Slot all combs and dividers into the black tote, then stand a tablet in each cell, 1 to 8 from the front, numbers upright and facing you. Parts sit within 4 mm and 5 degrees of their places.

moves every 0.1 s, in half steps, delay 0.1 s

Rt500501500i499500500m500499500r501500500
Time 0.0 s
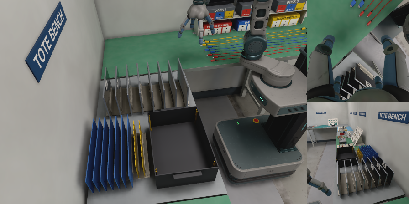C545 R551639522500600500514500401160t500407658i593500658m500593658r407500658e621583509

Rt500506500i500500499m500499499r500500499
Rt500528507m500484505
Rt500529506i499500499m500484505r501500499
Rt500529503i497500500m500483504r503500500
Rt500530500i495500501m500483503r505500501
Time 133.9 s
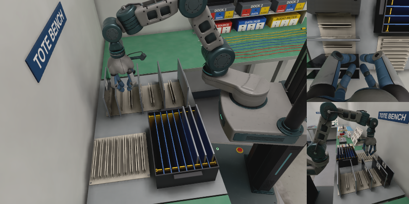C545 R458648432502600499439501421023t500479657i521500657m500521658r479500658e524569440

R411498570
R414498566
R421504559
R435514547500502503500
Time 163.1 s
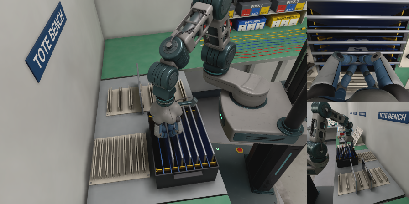C545 R507660373503600499439501421018t500482656i518500657m500519657r481500657e546563424

R503498500
R503494500
R503492500
R500494500
R500494500
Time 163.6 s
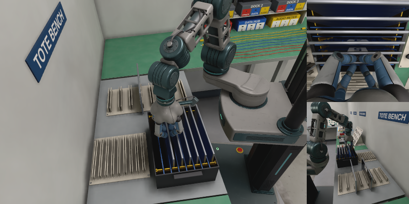C545 R507659373503600499439501421018t500482656i518500657m500519657r481500657e546563424

R502492501
R503492500
R503492500
R500490500t500499500i502500500m500501500r499500500
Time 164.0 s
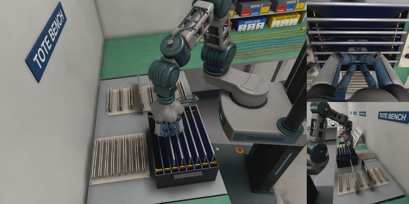C545 R508658373503600499439501421018t500482656i518500657m500519657r481500657e547562425

R500484500t500498500i503500500
R499478502t500498501m500502500r498500500
R493476517t500498501i502500500
R485478538r499500501
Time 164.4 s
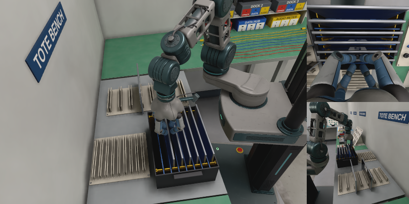C545 R508654373503600499439501420021t500480657i520500657m500520657r480500657e548561427

R474484565
R466492586500500503500
R461496597e515502548
R461496600
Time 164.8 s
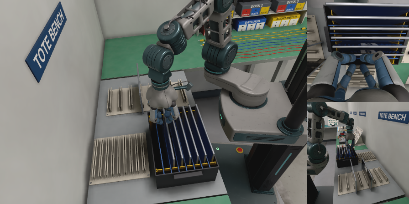C545 R501651388502600499439500420023t500479657i521500657m500521657r479500658e551561435

R461494600
R461496597
R461496597502502501500
R459496599
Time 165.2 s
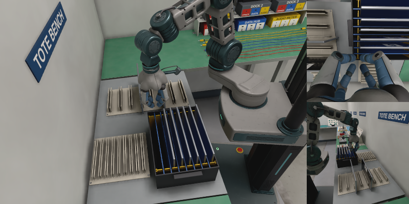C545 R493650409502600499439500420023t500479657i521500657m500521657r479500658e552561443

R459494599
R459494599502500501500
R462496598
R459496599
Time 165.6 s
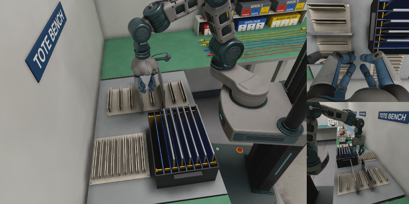C545 R484649430501600499439500421023t500479657i521500657m500521657r479500658e550562449

R459496599503500502500
R461496597
R467504582
R475516563500502503500
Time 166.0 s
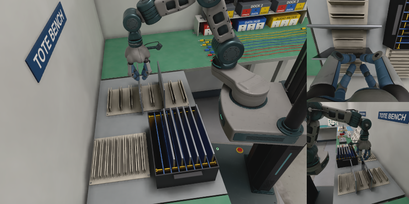C545 R476648451500600500439500421023t500479657i521500657m500521657r479500658e544564455

R485530538
R493538517
R498540503
R500536500e492514504
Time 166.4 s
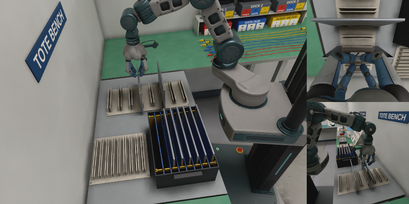C545 R473655458500600500439500421023t500479657i521500657m500521657r479500658e541567457

R501522498
hold
hold
hold
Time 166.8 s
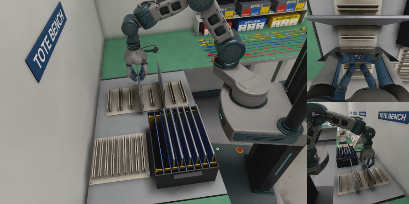C545 R473659458499600500438500421023t500479657i521500657m500521657r479500658e541568457

R500500503t500504500i496500500m500496500r506500499
R500502503t500505500
Ri495500500m500496500r506500500
Rt500501500i495500500m500496500r499500500
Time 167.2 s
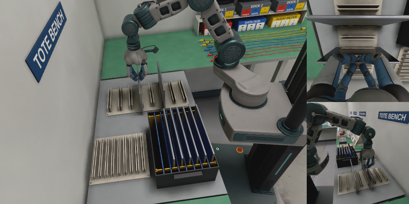C545 R473659458499600500438500421016t500483658i518500658m500518657r483500658e541568457

Rt500499500i500500499m500496500r499500500
Rt500505498i493500497m500494497r508500496
Rt500515492i479500488m500480488r524500487
Rt500524485i466500477m500468477r535500476
Rt500525484i464500473m500465474r537500473
Ri465500474m500467475r535500474
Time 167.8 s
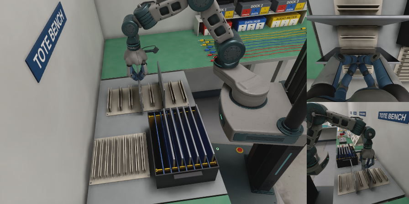C545 R473659458499600500439500421009t500486656i514500656m500514656r486500656e541568457

R500496500
R501490498
R501466496
R501442488
R502430472
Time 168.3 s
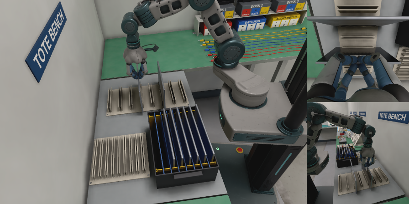C545 R473653457499600500438500421009t500486656i514500656m500514656r486500656e543567457

R506436450
R510448424
R512460403
R513464392
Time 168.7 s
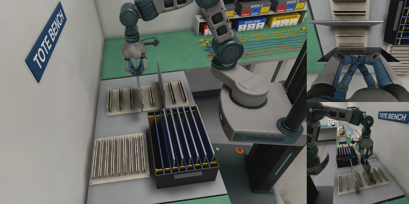C545 R475642442499600500438500421009t500486656i514500656m500514656r486500656e546563451

R511462390
R513462392
R513462392
R514462390
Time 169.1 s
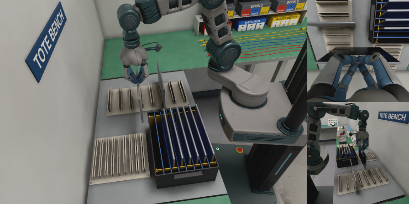C545 R478635419499600500438500421009t500486656i514500656m500514656r486500656e546562443

R516464391
R524468394
R534476397
R549486403
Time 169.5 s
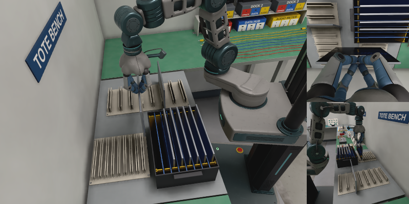C545 R483629396499600500438500421009t500486656i514500656m500514656r486500656e545561434

R559496410498498499500
R562502419
R558504426
R548506439
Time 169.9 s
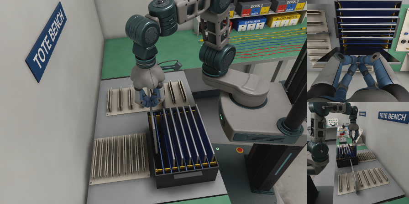C545 R495629378500600500439500421009t500486656i514500656m500514656r486500656e547560428

R536504452
R520500475
R507498493
hold
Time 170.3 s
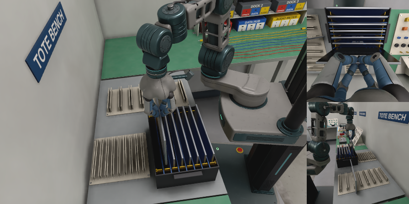C545 R501630371500600500439500421009t500486656i514500656m500514656r486500656e548560426

hold
R500508503t500521487i467499476m499469478r533499476
R500522503503500500500t500519489i470499479m499472481r530499479e495508497
R500540503t500517490i472499482m499474483r528499482e493512495
